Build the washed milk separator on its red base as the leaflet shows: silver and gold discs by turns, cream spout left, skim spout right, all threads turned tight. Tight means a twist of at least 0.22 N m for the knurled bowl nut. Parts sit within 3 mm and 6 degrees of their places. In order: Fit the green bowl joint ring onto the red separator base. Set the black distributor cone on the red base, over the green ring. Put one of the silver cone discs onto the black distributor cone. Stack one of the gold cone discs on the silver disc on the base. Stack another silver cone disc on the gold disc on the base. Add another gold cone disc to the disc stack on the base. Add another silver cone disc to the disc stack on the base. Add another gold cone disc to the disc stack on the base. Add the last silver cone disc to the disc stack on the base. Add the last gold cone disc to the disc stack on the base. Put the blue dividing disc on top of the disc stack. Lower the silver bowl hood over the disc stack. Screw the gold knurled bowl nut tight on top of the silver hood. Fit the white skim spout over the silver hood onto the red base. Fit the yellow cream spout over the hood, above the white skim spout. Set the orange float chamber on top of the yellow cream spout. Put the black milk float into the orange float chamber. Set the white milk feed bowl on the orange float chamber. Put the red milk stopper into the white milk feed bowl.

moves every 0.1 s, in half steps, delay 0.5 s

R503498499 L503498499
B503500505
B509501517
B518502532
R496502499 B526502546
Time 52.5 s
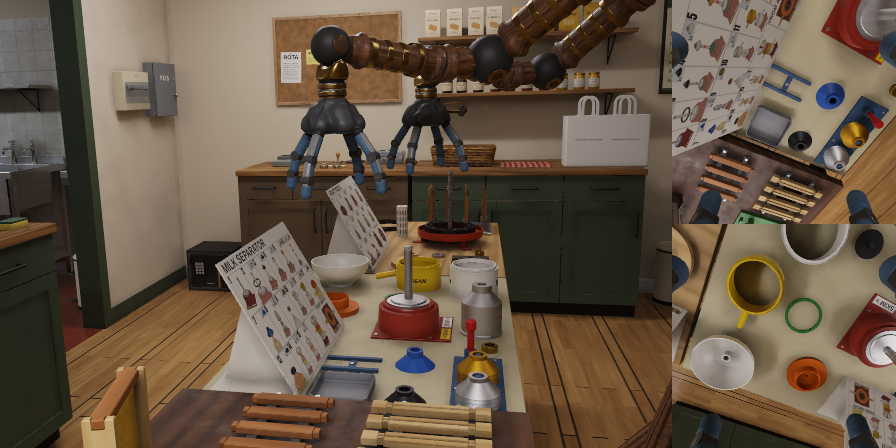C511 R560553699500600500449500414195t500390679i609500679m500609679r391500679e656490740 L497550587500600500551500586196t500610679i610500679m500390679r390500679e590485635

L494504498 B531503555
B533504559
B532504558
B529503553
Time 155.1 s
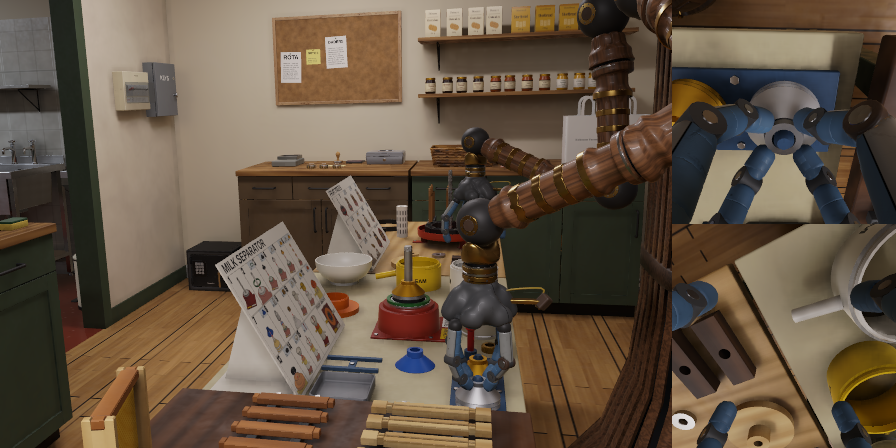C511 R600610727501600500401501485148t500416679i584500679m500584679r417500679e677568664 L559630520500600500556500417031t500525679i525500679m500475679r474500678e631507466

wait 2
L502496501
L502494501
L502490501
L501488503
L503486503
L504484501
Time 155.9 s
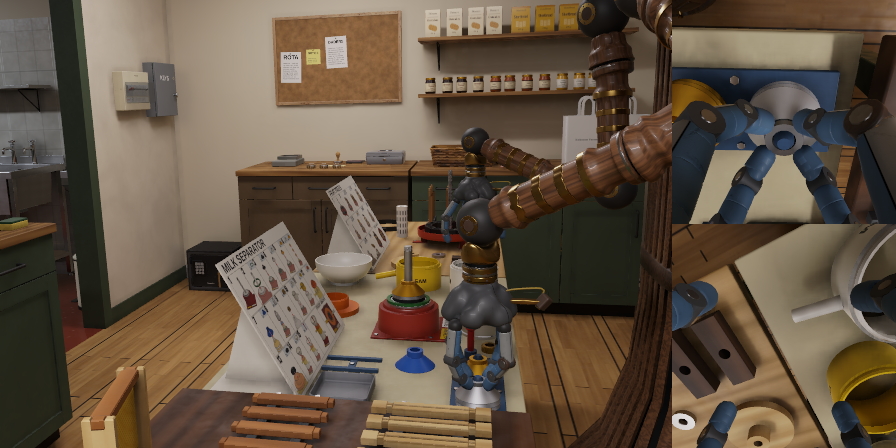C511 R600610727501600500401501485148t500416679i584500679m500584679r417500679e677568664 L559630520500600500556500417030t500524679i525500678m500475678r475500678e631507466

L502488501
hold
hold
hold
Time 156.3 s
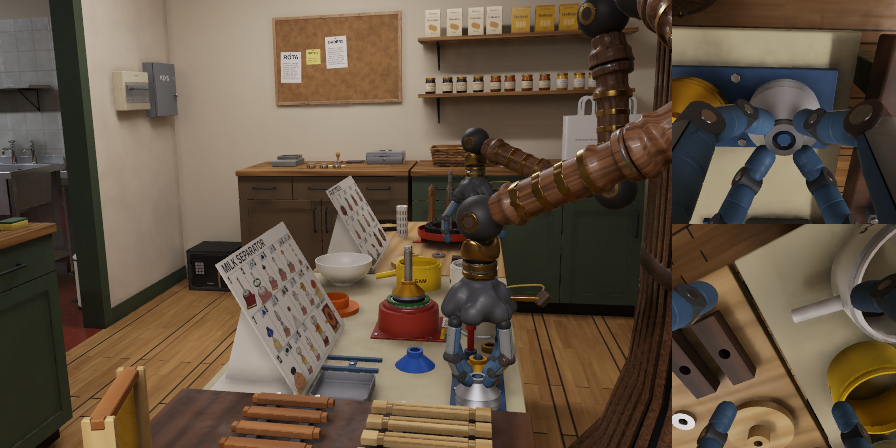C511 R600610727501600500401501485148t500416679i584500679m500584679r417500679e677568664 L559628521500600500556500417030t500524679i525500678m500475678r475500678e631506466

L502478501
L501454503
L501428509
L499414521
L494420547
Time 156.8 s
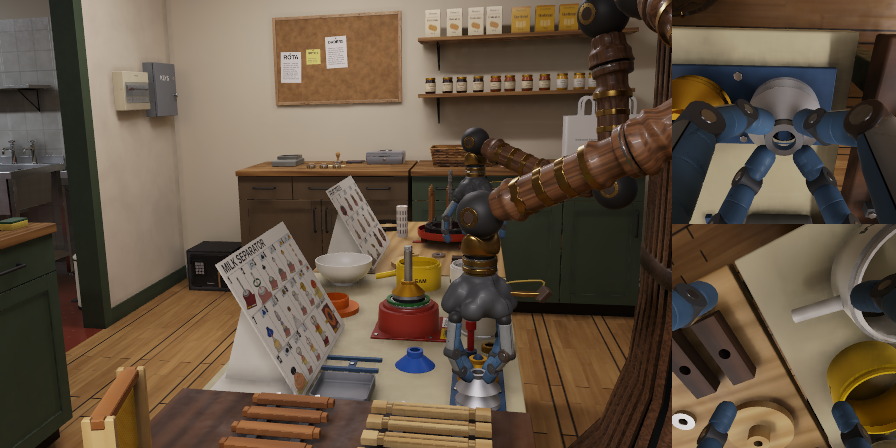C511 R600610727501600500401501485148t500416679i584500679m500584679r417500679e677568664 L559627520500600500556500417030t500524679i525500678m500475678r475500678e631505465

L489438572
L486454591
L483464598
L483468600
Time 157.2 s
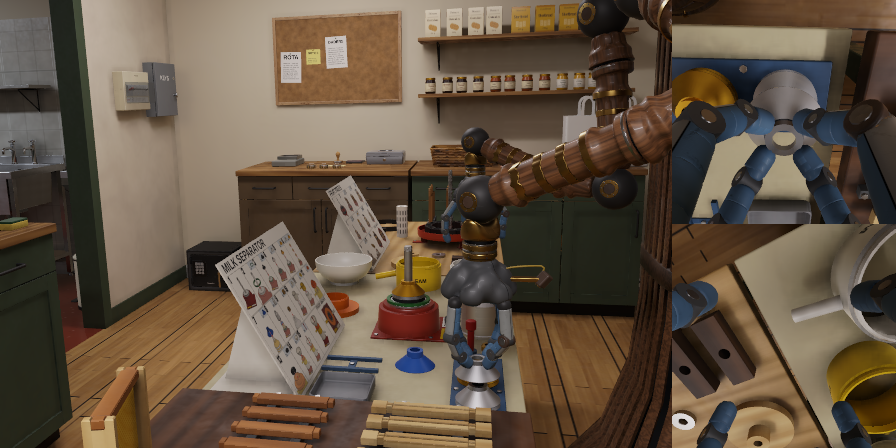C511 R600610727501600500401501485148t500416679i584500679m500584679r417500679e677568664 L559615522500600500556500417030t500524679i525500678m500475678r475500678e632498462

L485468601
L487468600
L485468599
L483468598
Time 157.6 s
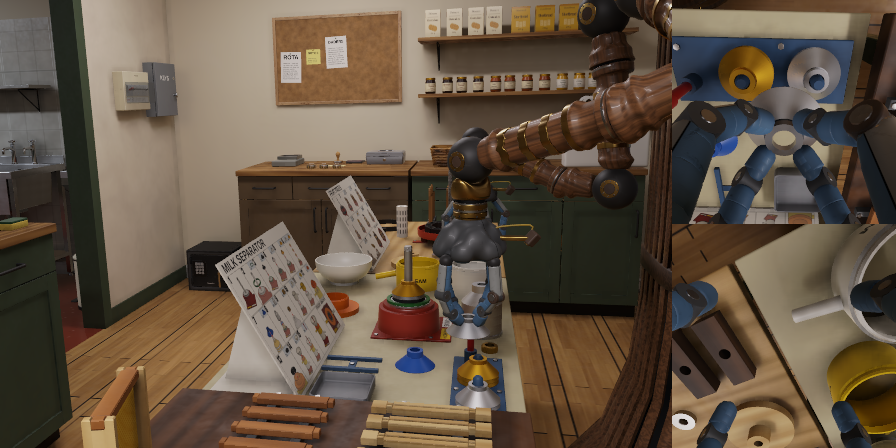C511 R600610727501600500401501485148t500416679i584500679m500584679r417500679e677568664 L556602538500600500556500417030t500524679i525500678m500475678r475500678e620500465

L483470598
L483470598e421518560
L485468599e421514565
L485468599499502502500
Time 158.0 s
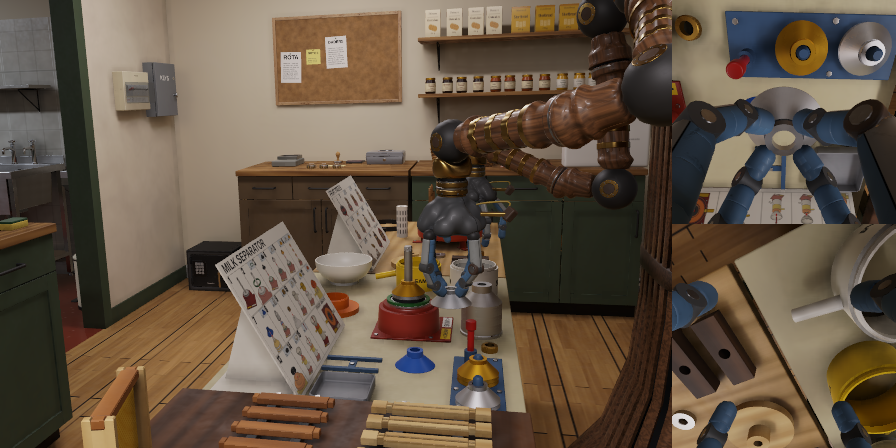C511 R600610727501600500401501485148t500416679i584500679m500584679r417500679e677568664 L552597556500600500556500417030t500524679i525500678m500475678r475500678e608505471

L486468597
L484468596
L483468598
L485470599502500501500e436502583
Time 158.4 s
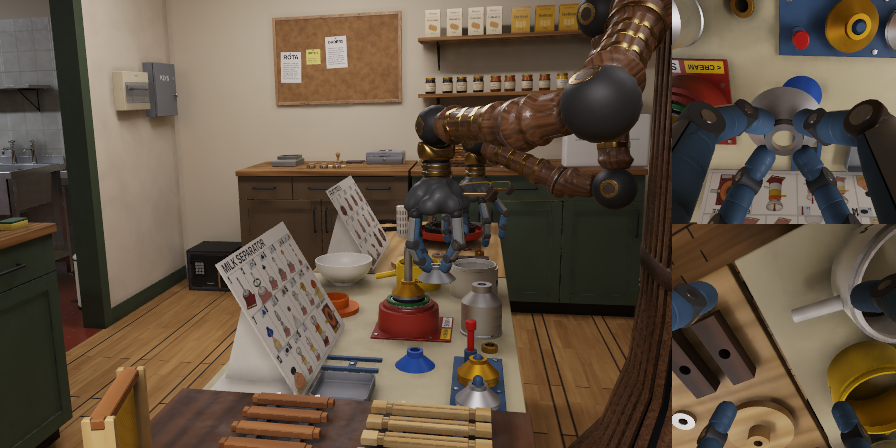C511 R600610727501600500401501485148t500416679i584500679m500584679r417500679e677568664 L547589580500600500556500417030t500524679i525500678m500475678r475500678e587511487

L487472595m501507497r504499498e440498583
L487480583e452498574
L491492567
L494512540
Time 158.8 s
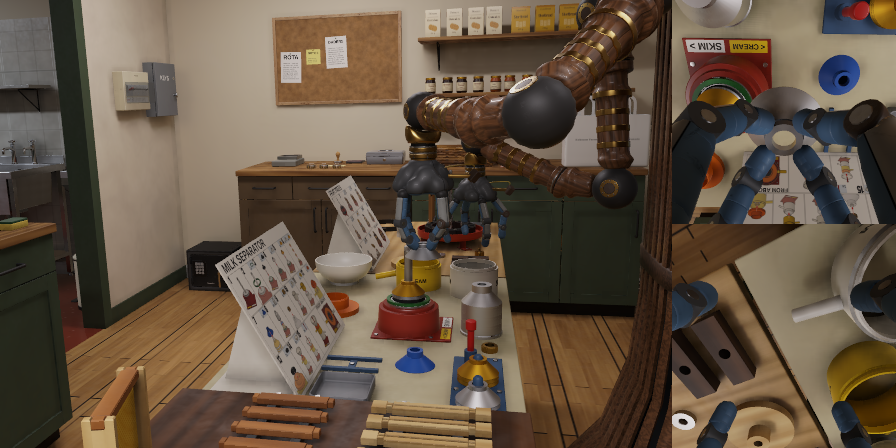C511 R600610727501600500401501485148t500416679i584500679m500584679r417500679e677568664 L543582601500600499556499417030t500524679i525500678m500475678r475500678e571514505

L498526516
L501518503
L503504499
hold
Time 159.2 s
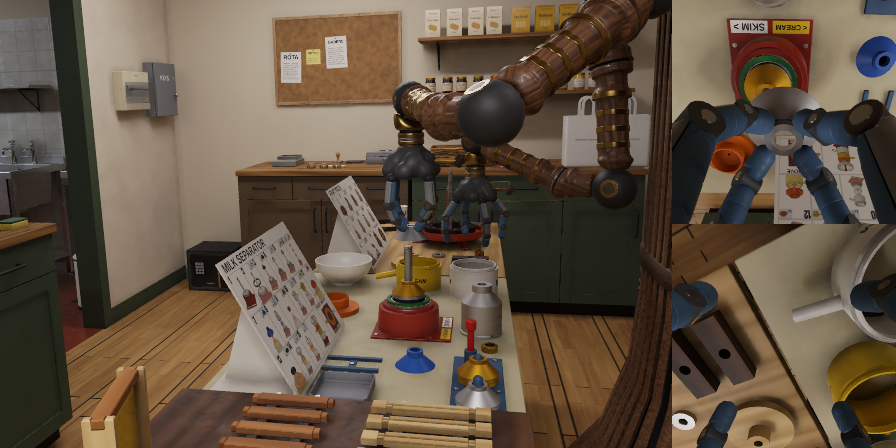C511 R600610727501600500401501485148t500416679i584500679m500584679r417500679e677568664 L540578621500600499556499417030t500524679i525500678m500475678r475500678e560513521

hold
L502512501
L502526501
L502536501
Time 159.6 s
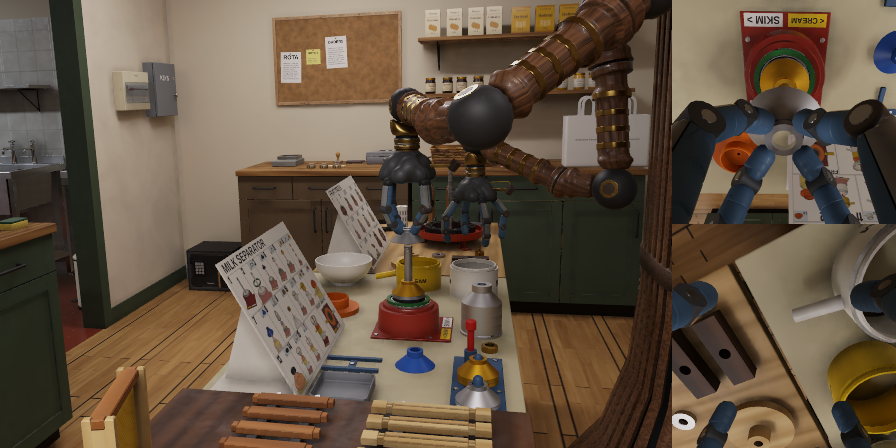C511 R600610727501600500401501485148t500416679i584500679m500584679r417500679e678568664 L539581625500600500556500417030t500524679i525500678m500475678r475500678e560515523

L503540499
L503540499
L502540501
L501556503e508516507
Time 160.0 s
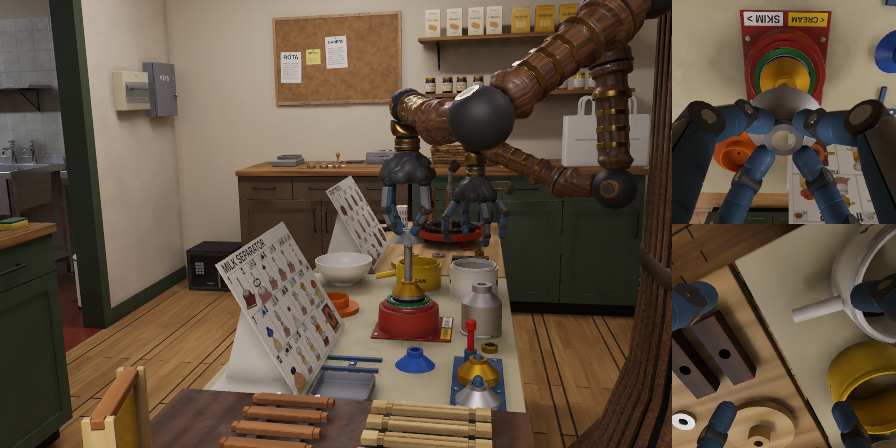C511 R600610727501600500401501485148t500416679i584500679m500584679r417500679e678568664 L539583625500600500556500417030t500524679i525500678m500475678r475500678e561516523

L499570502e512520509
L502568501e514522509
L502556501
L502540501
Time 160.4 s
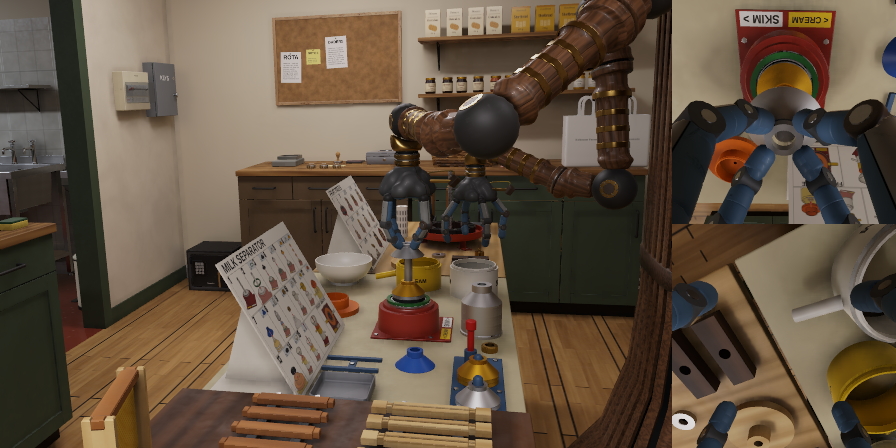C511 R600610727501600500401501485148t500416679i584500679m500584679r417500679e677568664 L539592624500600500556500417030t500525679i525500678m500475678r475500678e564520524

L502524501i495498498m500505498r503500499
L502510501
hold
hold
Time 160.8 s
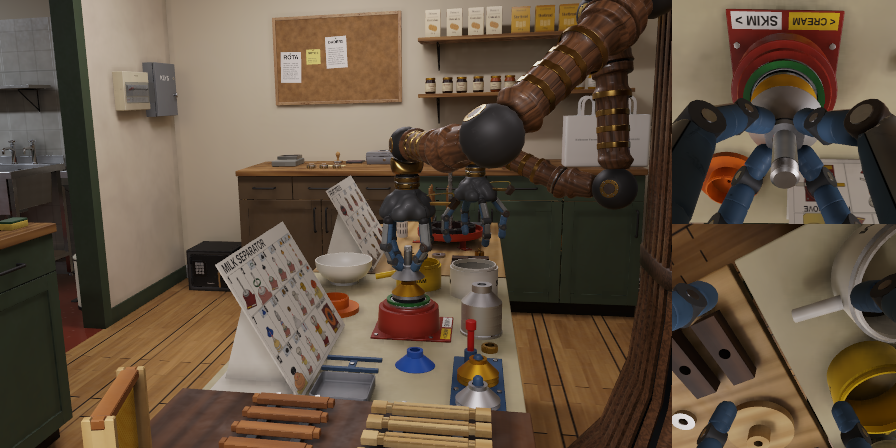C511 R600610727501600500401501485148t500416679i584500679m500584679r417500679e677568664 L539607625500600500556500417030t500525679i525501678m501476678r475500678e566524525

Lt500497499i498499499m500503499r502500499
Lt500499500i500501500m501500500r500499500
Lt500501500i501500500m500499500r499500500
Lt500502500i502500500m500498500r498500500
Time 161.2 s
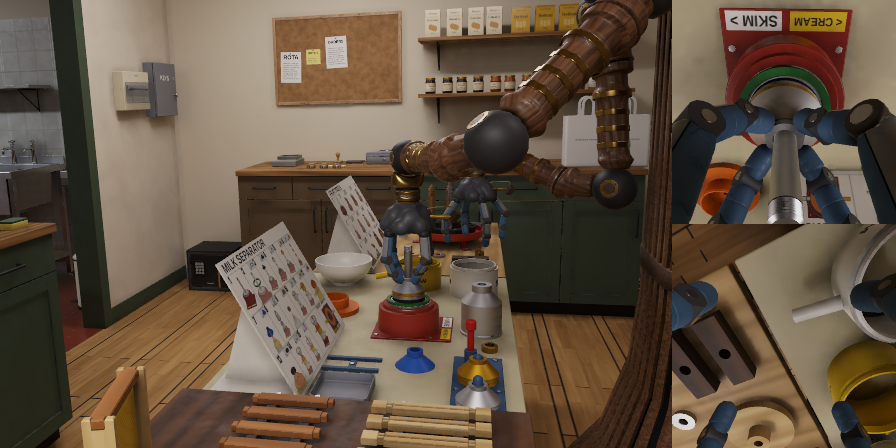C511 R600610727501600500401501485148t500416679i584500679m500584679r417500679e677568664 L539611625500600500556500417030t500525679i525500678m500476678r474500678e567526525

Lt500502500i502500500m500497500r497500500
L502500501t500503500i503500500m500497500r497500500
Lt500506499i505500500m500495500r495500500
Lt500506499i505500500m500495500
Lr497500501
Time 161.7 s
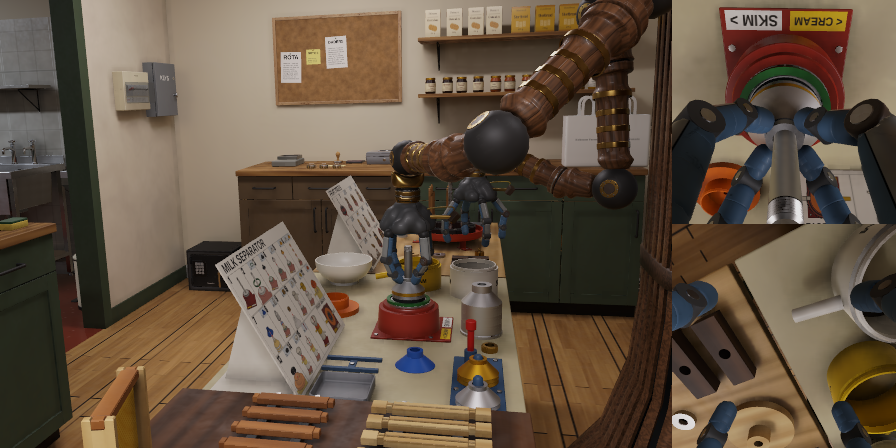C511 R600610727501600500401501485148t500416679i584500679m500584679r417500679e677568664 L539611625500600500556500417033t500527679i526500679m500474678r473500678e567526525

Lt500500501
hold
Lt500499500
L502488501
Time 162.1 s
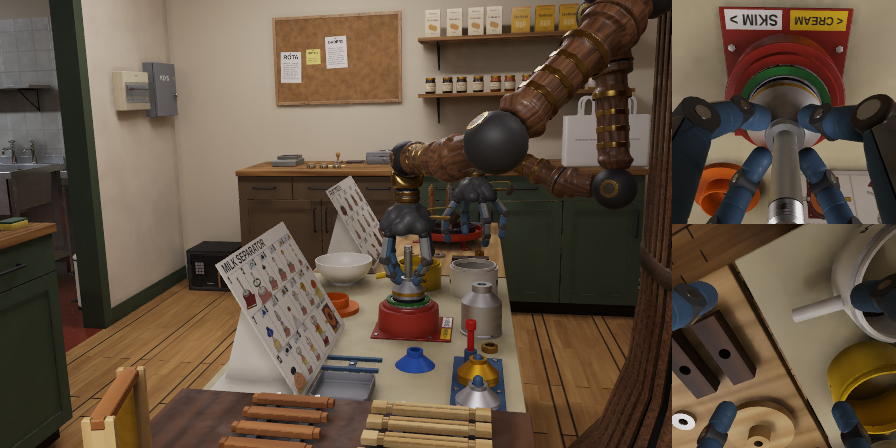C511 R600610727501600500401501485148t500416679i584500679m500584679r417500679e677568664 L539612625500600500556500417044t500533678i531500678m500470678r469500678e567526526

L502468501
L503442499
L503418499e477468492
L501402498
L503398497
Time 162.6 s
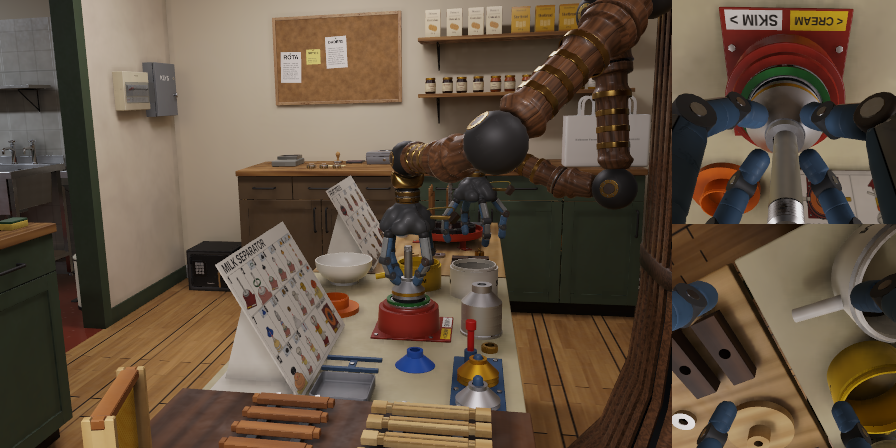C511 R600610727501600500401501485148t500416679i584500679m500584679r417500679e677568664 L539611625500600500556500417046t500533679i533500679m500468678r467500679e567526525

L507402486
L512410468e489462471
L517434447
L525470426
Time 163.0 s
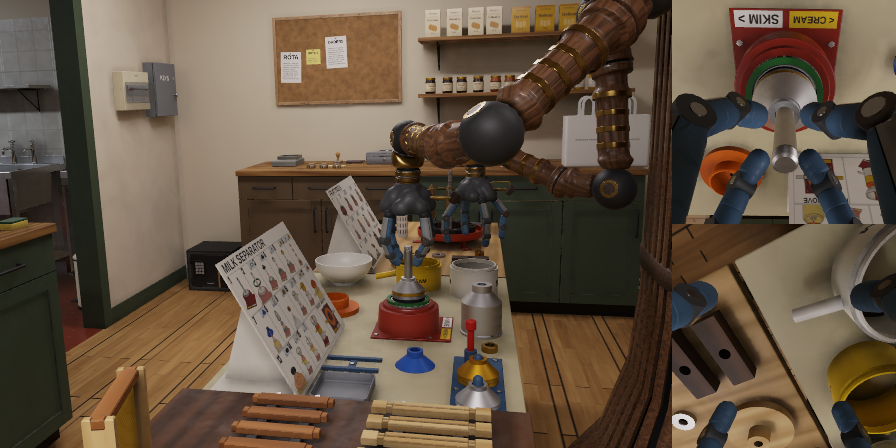C511 R600610727501600500401501485148t500416679i584500679m500584679r417500679e677568664 L539594624499600500556501417046t500533679i533500679m500468678r467500679e564520523

L530506413
L530534411
L529548415e565502428
L528554418e565498432
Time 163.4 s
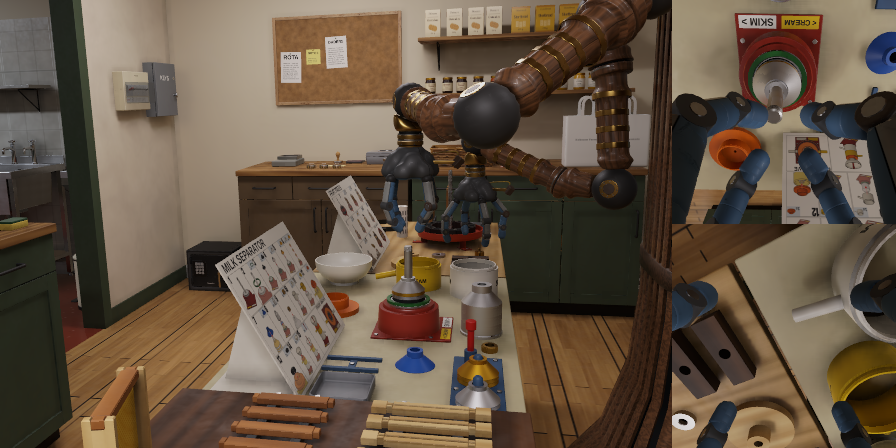C511 R600610727501600500401501485148t500416679i584500679m500584679r417500679e677568664 L541576618499600501556501417046t500533679i533500679m500468678r467500679e563513516

L528556418
L529556419
L529554419
L529554419
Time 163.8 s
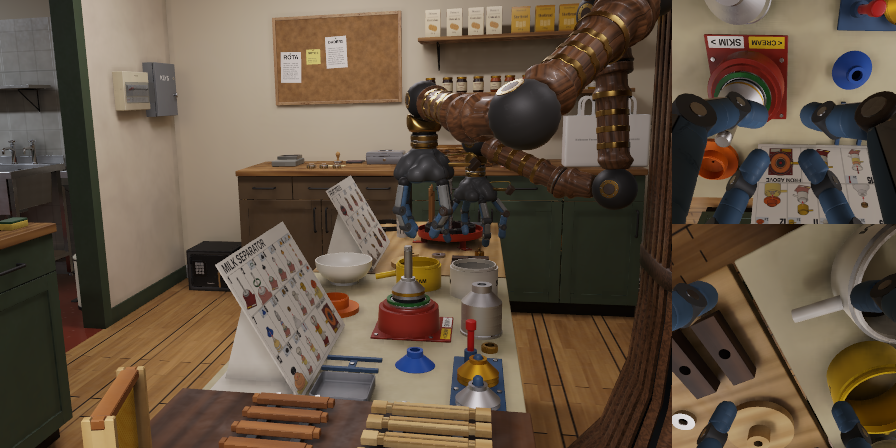C511 R600610727501600500401501485148t500416679i584500679m500584679r417500679e677568664 L547581599499600501555501417046t500533679i533500679m500468678r467500679e576513499

L528554418
L528554418
L529554419
L528554418
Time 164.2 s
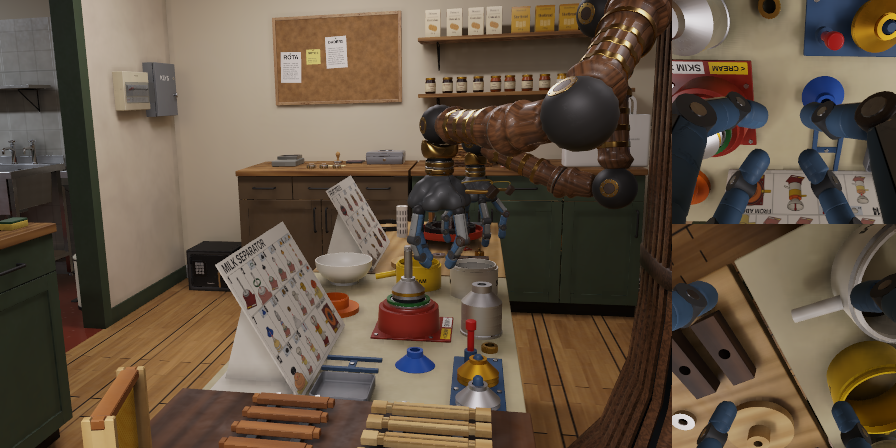C511 R600610727501600500401501485148t500416679i584500679m500584679r417500679e677567664 L552592583500600501555501417046t500533679i533500679m500468678r467500679e588513488

L526556422
L527560427
L521562442
L512564468
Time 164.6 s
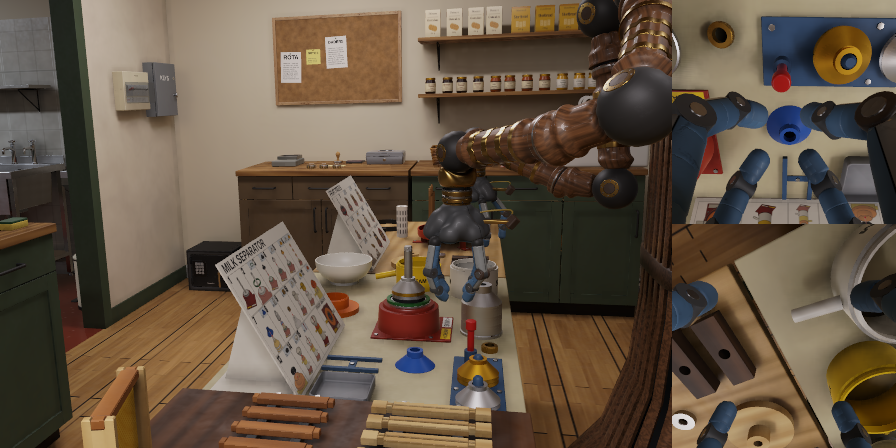C511 R600610727501600500401501485148t500416679i584500679m500584679r417500679e677567664 L559607563500600500555501417046t500533679i533500679m500468678r467500679e608510474

L506556489
L503540497
L502520501
L504506501
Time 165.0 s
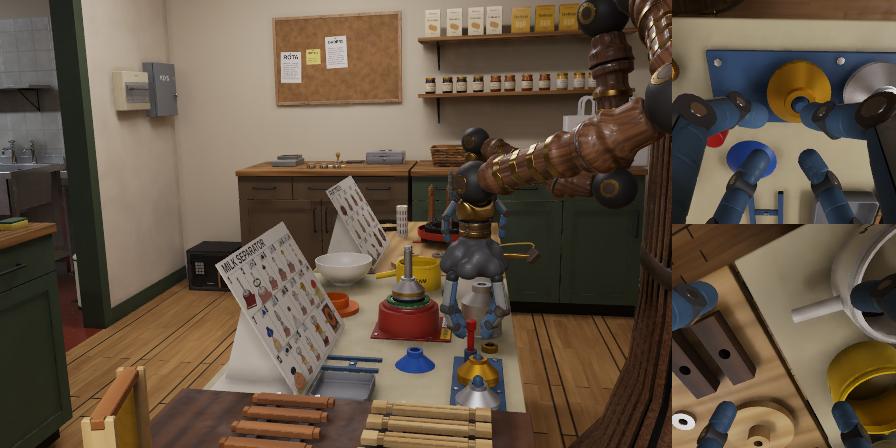C511 R600610727501600500401501485148t500416679i584500679m500584679r417500679e677568664 L564620547500600500555500417046t500533679i533500679m500468678r467500679e620508469

hold
hold
hold
Lt500495500i495500500m500504500r505500500
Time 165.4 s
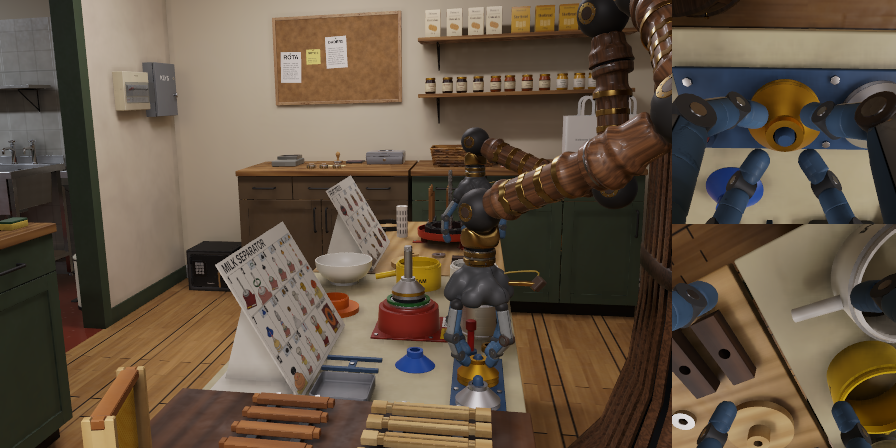C511 R600610727501600500401501485148t500416679i584500679m500584679r417500679e677568664 L564630545500600500556500417046t500533679i533500679m500468678r467500679e621512471

Lt500490500i491500500m500509500
Lt500495500i496500500m500504500r505500500
Lt500495500i495500500m500504500r506500500
Lt500499499i499500499r502500499
Lt500496498i494500497m500506497r505500497
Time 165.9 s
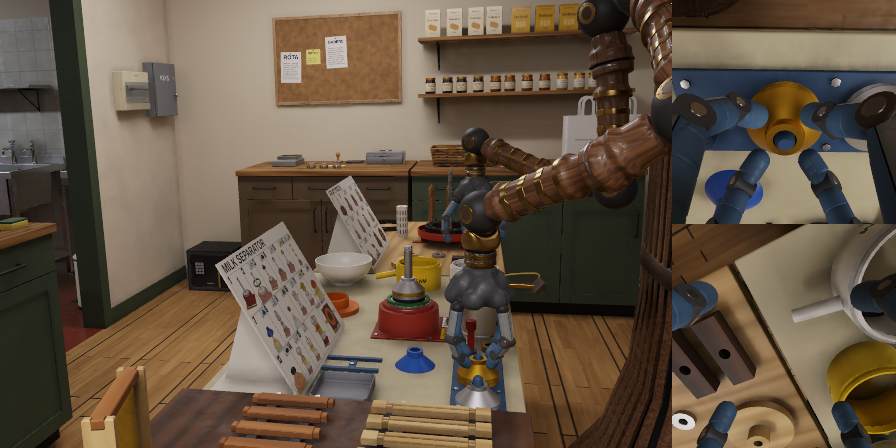C511 R600610727501600500401501485148t500416679i584500679m500584679r417500679e677568664 L565630545500600500556500417046t500533679i532500679m500468678r467500679e621512471

Lt500496498i494500497m500507497r505500497
hold
Lt500497499i497500499m500503499r503500499
hold
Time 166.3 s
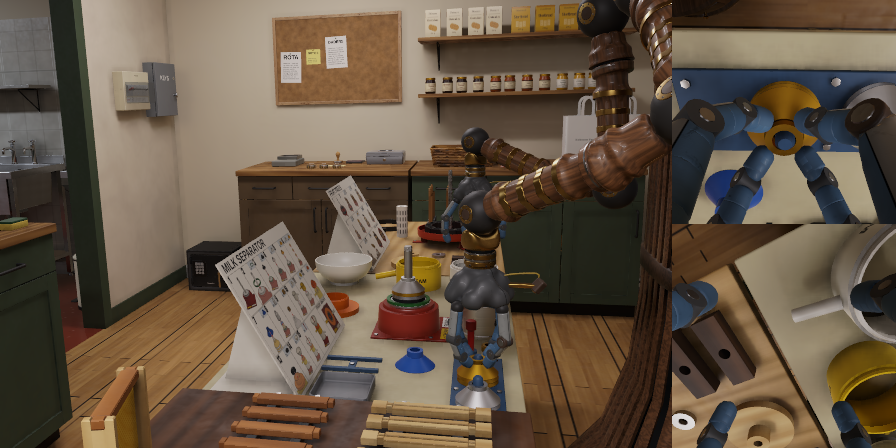C511 R600610727501600500401501485148t500416679i584500679m500584679r417500679e677568664 L564630545500600500556500417032t500525679i526500679m500473679r474500679e621512471

hold
Lm499504498
L501496503
hold
L502494501
L502490501
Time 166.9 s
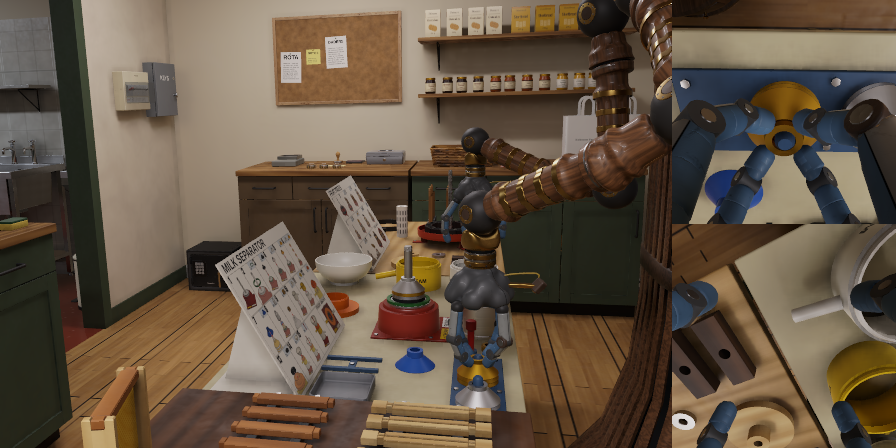C511 R600610727501600500401501485148t500416679i584500679m500584679r417500679e677568664 L564630545500600500556500417031t500524678i525500678m500474678r474500678e621512471

L502486501
L502484501
L502486501
hold
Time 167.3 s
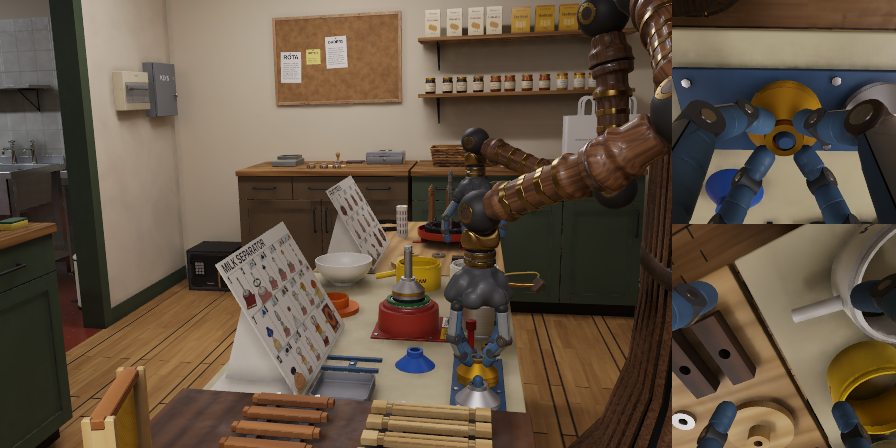C511 R600610727501600500401501485148t500416679i584500679m500584679r417500679e677568664 L564630545500600500556500417031t500524678i525500678m500474678r474501678e621512471

hold
hold
L501476503
L501452503
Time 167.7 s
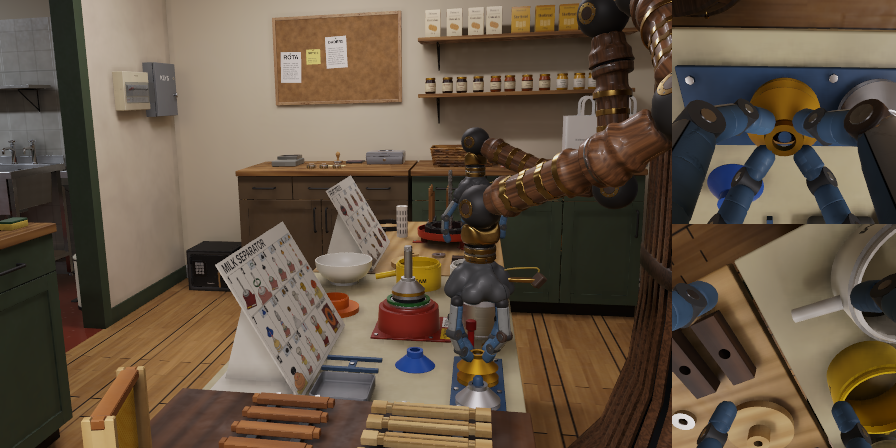C511 R600610727501600500401501485148t500416679i584500679m500584679r417500679e677568664 L564627545500600500556500417031t500524678i525500678m500474678r474501678e621511471

L499428508
L497414520m501505498r504499498
L489418547i498500499
L481432570i497500499
L475448587t500496498i496500499m500506497r504500498
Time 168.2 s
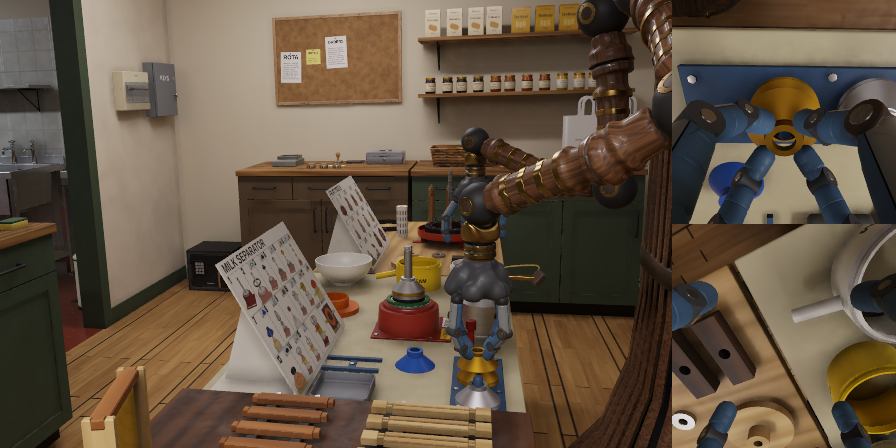C511 R600610727501600500401501485148t500416679i584500679m500584679r417500679e677567664 L564623545500600500556500417031t500524678i525500678m500474678r474501678e621508469

L472458594r505500498
L471460596
L474460595m499506497
L474462595
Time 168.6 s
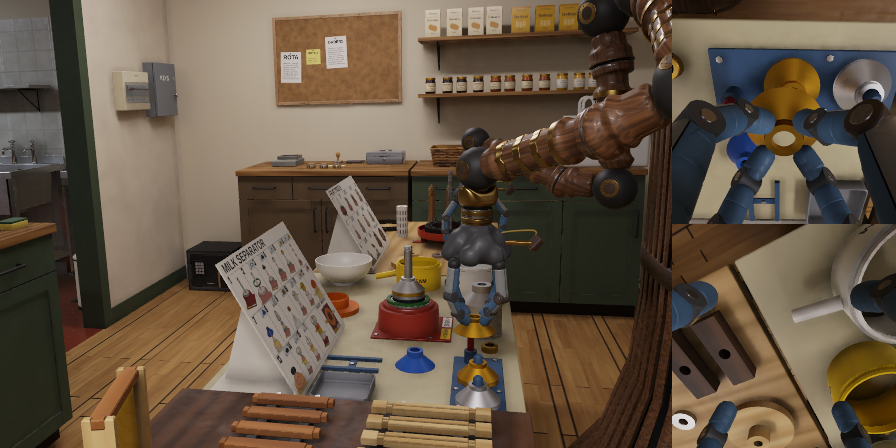C511 R600610727501600500401501485148t500416679i584500679m500584679r417500679e677568664 L562606552499600500556501417031t500524678i525500678m501474678r474500678e614505469

L474462595m499505498r503500499
L474462595t500497499i498499499m500504498e418514572
L474460595
L474460595i498500499
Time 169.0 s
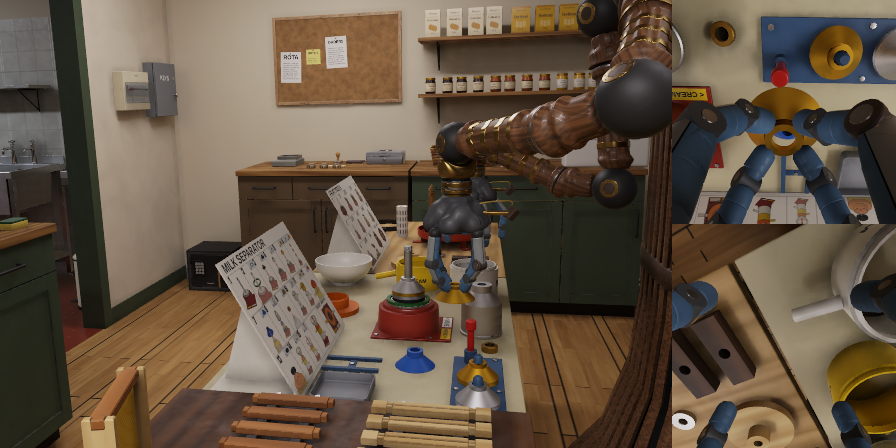C511 R600610727501600500401501485148t500416679i584500679m500584679r417500679e677567664 L555597572500600500556500417030t500524678i525500678m501475678r474500678e597511480

L474462595
L474462595
L473462590
L478474579e447490574
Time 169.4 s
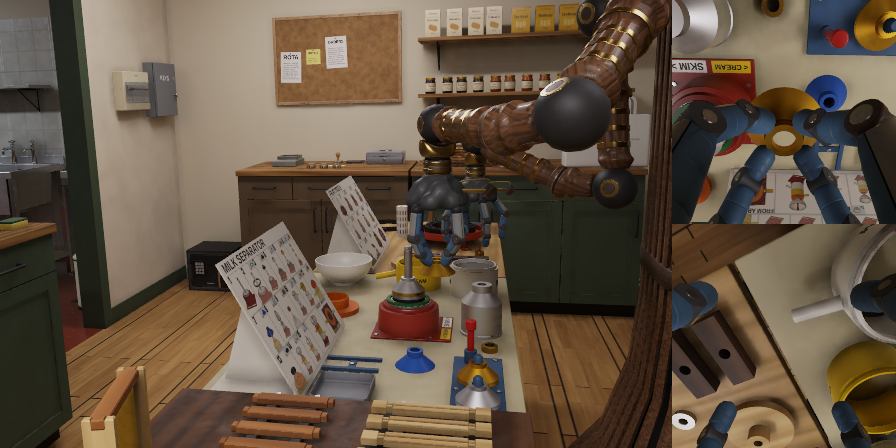C511 R600610727501600500401501485148t500416679i584500679m500584679r417500679e677568664 L549589592500600500556500417031t500524678i524500678m500474678r474500678e579514496

L483488564
L490508539i497500498m500505498
L496524516t500496498i496500498m500506497
L501520503m500507497r505499498
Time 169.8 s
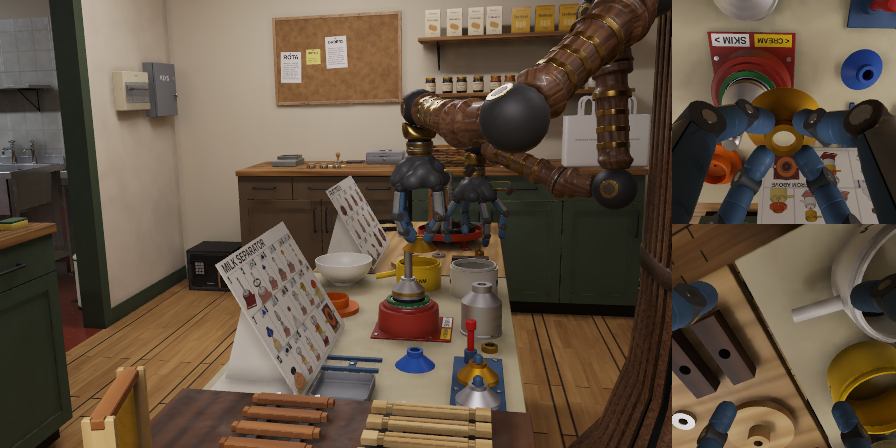C511 R600610727501600500401501485148t500416679i584500679m500584679r417500679e677568664 L543580613500600500556500417031t500524679i525500678m500474678r474500678e565515514

Li497500499m500506498r504499498
Lt500497498i498500499m500505498r503500498
Lt500497499r503500499
L504500501
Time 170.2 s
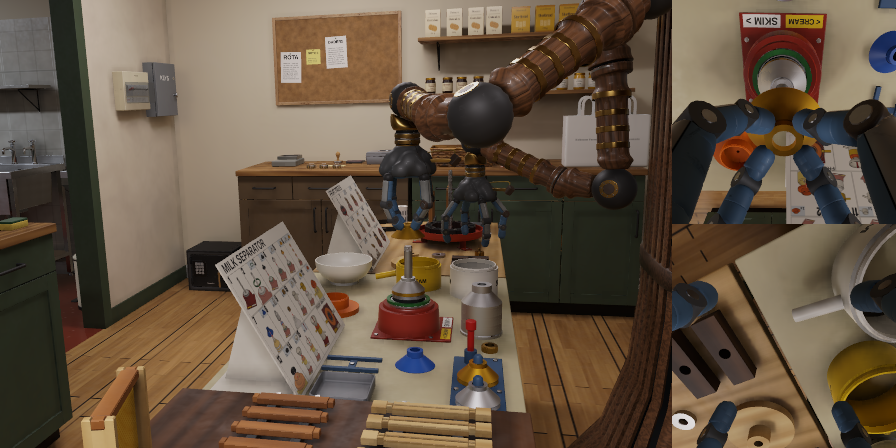C511 R600610727501600500401501485148t500416679i584500679m500584679r417500679e677568664 L539580625500600500556499417031t500524679i524500678m500474678r474500678e560515523

L504510501
L504522499
L504532499
L504538499
